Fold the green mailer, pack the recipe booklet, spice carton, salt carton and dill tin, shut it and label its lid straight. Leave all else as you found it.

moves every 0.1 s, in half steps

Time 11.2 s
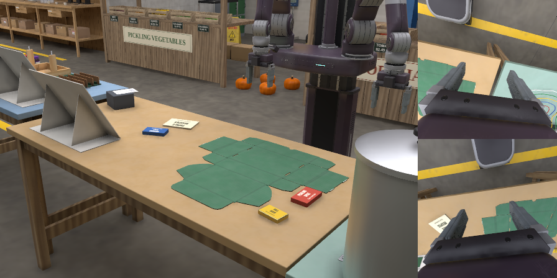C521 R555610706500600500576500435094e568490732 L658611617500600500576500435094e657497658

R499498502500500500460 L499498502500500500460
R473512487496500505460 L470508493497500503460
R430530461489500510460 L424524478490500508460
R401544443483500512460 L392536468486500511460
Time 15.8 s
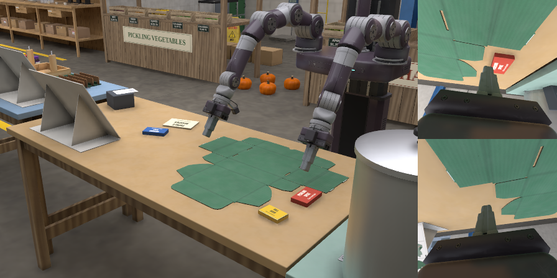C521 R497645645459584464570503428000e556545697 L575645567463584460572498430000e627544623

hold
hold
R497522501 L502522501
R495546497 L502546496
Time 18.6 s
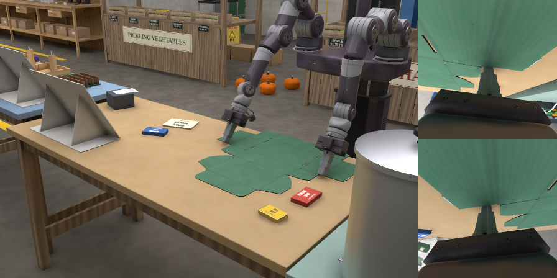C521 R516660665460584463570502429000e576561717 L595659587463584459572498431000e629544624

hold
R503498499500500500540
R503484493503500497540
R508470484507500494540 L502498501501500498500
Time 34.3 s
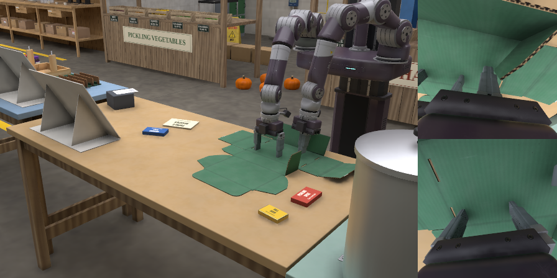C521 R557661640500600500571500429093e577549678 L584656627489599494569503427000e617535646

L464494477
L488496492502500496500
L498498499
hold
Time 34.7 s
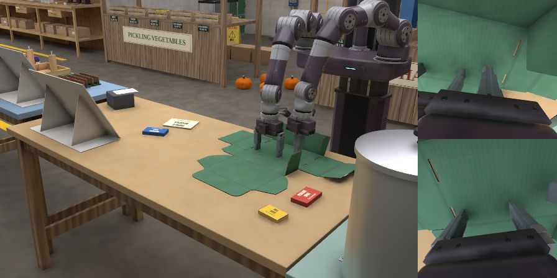C521 R557661640500600500571500429093e577549678 L581655625493600495569501427000e616538645

hold
hold
R497476516500504500460 L502500501500500500540
R492434527500510500460 L497500503502500501540
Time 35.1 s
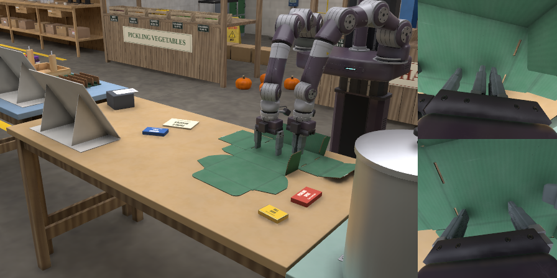C521 R556657642500600500569500428073e577547678 L581655624493600495569502427027e616538645

R496410551495508502460 L475500515505502494540
R510420588491502505460 L460502525506502487540
R517430607490500507460 L463512523505502489532
R520438610493500506480 L479522512
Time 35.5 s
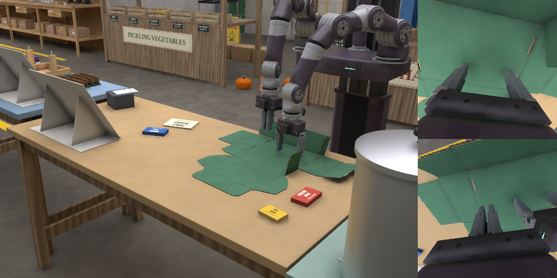C521 R558641660496600493567498426000e576523686 L574657628500600500568500426084e612543647

R526454611493500506500 L492522503
R533474610492500507500 L500516500500500500500
R539494606494500508500 L502512501
R543508602495500506500 L502512501
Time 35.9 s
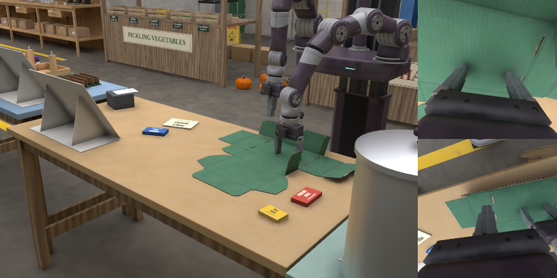C521 R565637682491599487568497426000e576511696 L574660629500600500568500426083e611548647

R542516601495500506500 L502514501
R540516591495500506500 L502518501
R525510556496502505500 L502520501
R509504519
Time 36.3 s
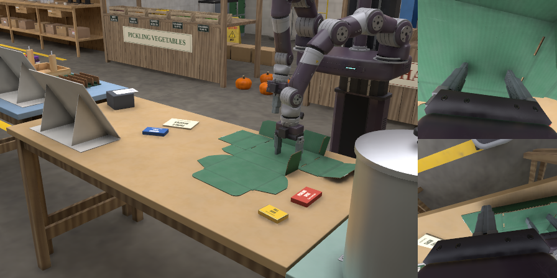C521 R572639698487598483567496426000e573515699 L574661628500600500567500426083e611548647

hold
hold
hold
hold
R497500497
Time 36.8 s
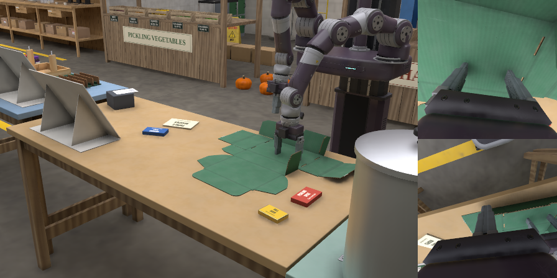C521 R572639698487598483567497426000e573515699 L574661628500600500567500426083e611548647

R495502496
R495502496
hold
hold
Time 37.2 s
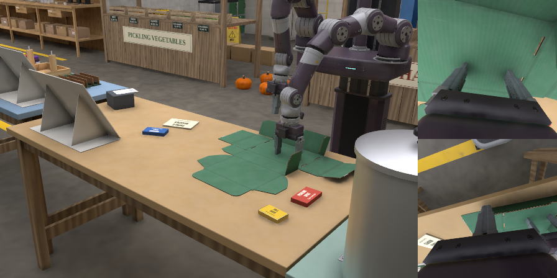C521 R571640697487598483567497426000e573515699 L574661628500600500567500426083e611548647

R496544500499500502500
R490586498498500504500
R475588486498500504500
R462566473497500503500
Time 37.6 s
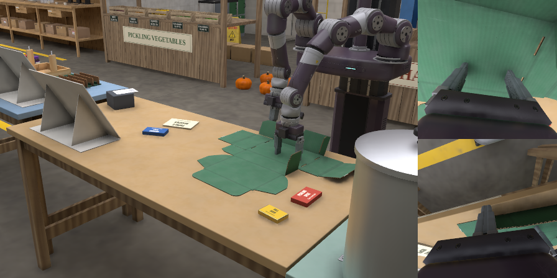C521 R568655695485597482567497426000e569529695 L574661628500600500567500426083e611548647

R450536461
R441510451499500502500
R446498440
R457496432500500500500
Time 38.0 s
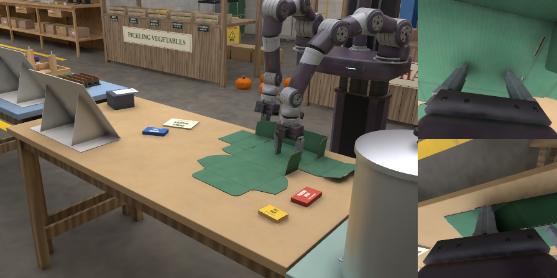C521 R557658684484597481567497426000e566533694 L574661628500600500567500426083e611548647

R475494425498500499500
R497494421496500498500
R523494427497500497500
R545494437495500496500
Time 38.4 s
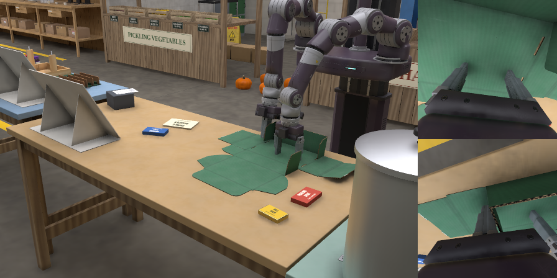C521 R558657668486597480567495426000e571532689 L574661628500600500567500426083e611548647

R561500453494500495500
R561504473
R507498503
R442490530504498502500
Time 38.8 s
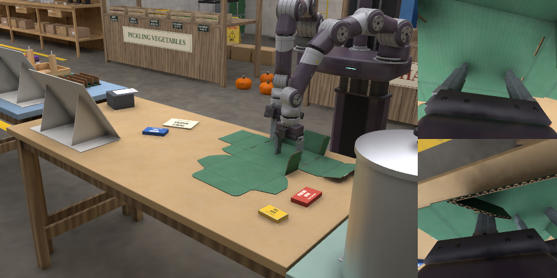C521 R564656665487597478567492426000e578532685 L574661628500600500567500426083e611548647

R411488549512498499500
R412490552518500495500
R432492542516500494500
R455496530511500496500
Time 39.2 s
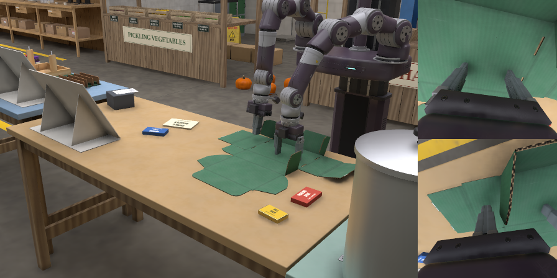C521 R548654675490599488568498426000e566530693 L574661628500600500567500426083e611548647

R463496523508500497500
R463498523509500495500
R463498523507500494500
R449498534507500494500
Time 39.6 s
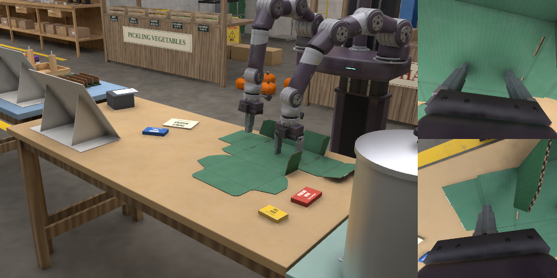C521 R541654680493600493568500426000e561530697 L574661628500600500567500426083e611548647

R431502550508500493500
R420504560509500491500
R419506562509500491500
R435520549
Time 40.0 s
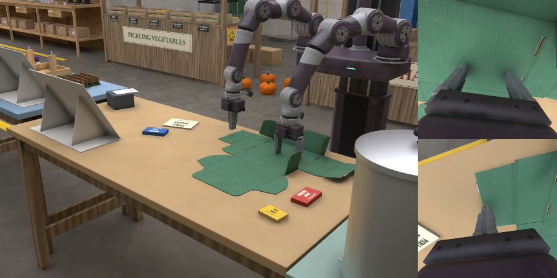C521 R524655692500600498568499426000e550534707 L574661628500600500567500426083e611548647

R458540534504500500500
R482542516
R497528501
R505512494
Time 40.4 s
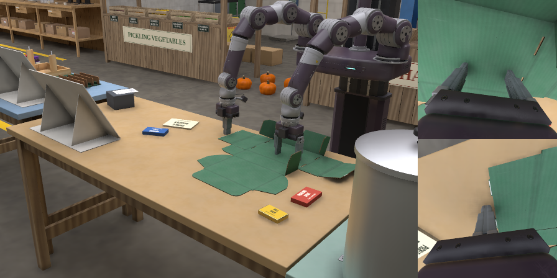C521 R521662695500600500568500426000e547542710 L574661628500600500567500426083e611548647

R509504491
R509504489
R509504489
R507504490
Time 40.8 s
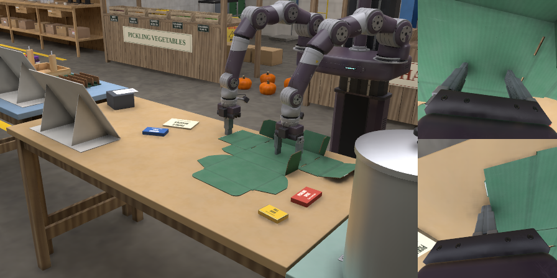C521 R522662693499600500568501426000e548542708 L574661628500600500567500426083e611548647

hold
hold
R503494495497502497500
R503482495494502495500
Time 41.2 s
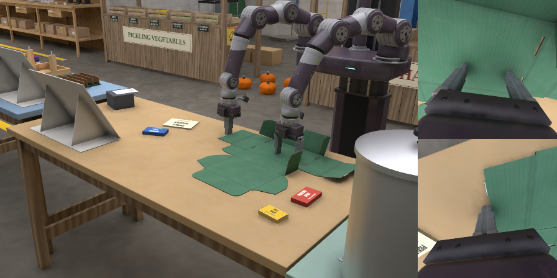C521 R522661693501600499567499426000e548541708 L574661628500600500567500426083e611548647

R505470494487500490500
R509462489482500483500
R515460483479500479500
R522460477475500478500
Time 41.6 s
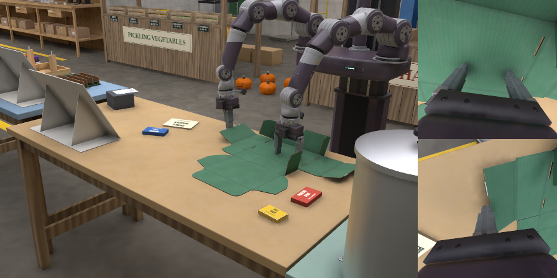C521 R524652692512598486566482428000e546536713 L574661628500600500567500426083e611548647

R528460467474500475500
R531466466478500477500
R509490491494500493500
R480516519513500510500
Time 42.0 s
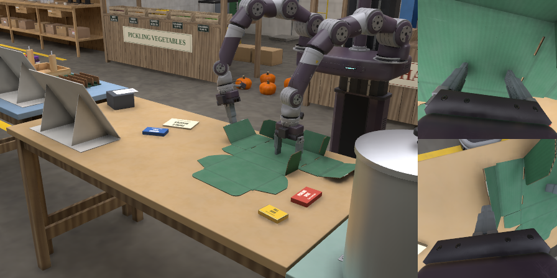C521 R526647689521595477564469430000e546533716 L574661628500600500567500426083e611548647

R465526528520500518500
R457522517521500521500
R447516482518500517500
R444512445516500514500
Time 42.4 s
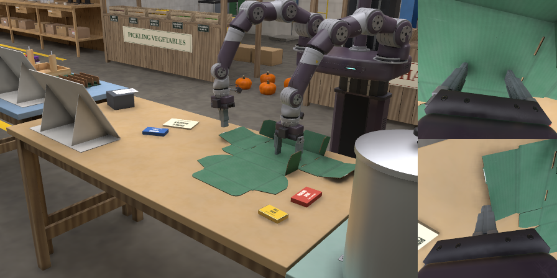C521 R518652690510599489567486427000e546537713 L574661628500600500567500426083e611548647

R462512421512500512500
R487512408510502511500
R504514405509502509500
R509516409507500508500
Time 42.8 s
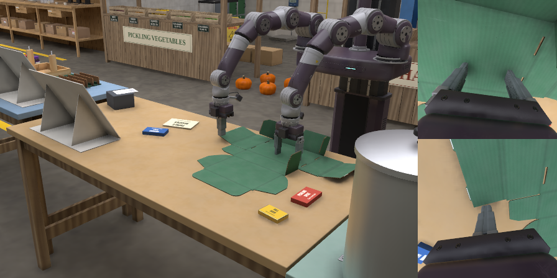C521 R514655670502600499567497426000e550547701 L574661628500600500567500426083e611548647

R508528429504500506500
R507538451
R506534472
R504522486
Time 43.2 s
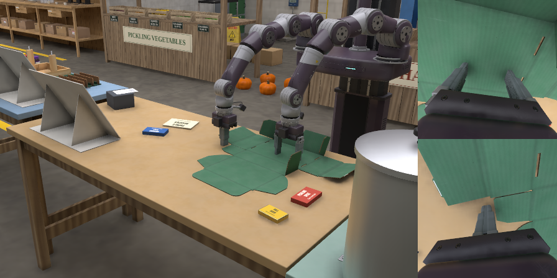C521 R516661661501600500567500426000e554558695 L574661628500600500567500426083e611548647

R504510491
R506502492
R507502490
R507502490
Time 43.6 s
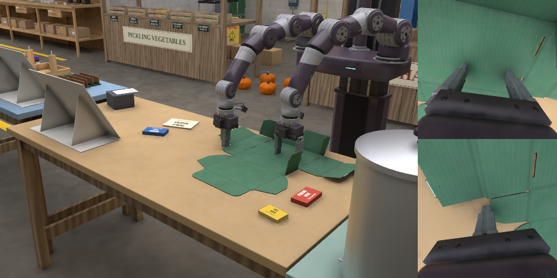C521 R517662659500600500567500426000e555559694 L574661628500600500567500426083e611548647

hold
hold
R505486494495500496500
R505470494491500491500
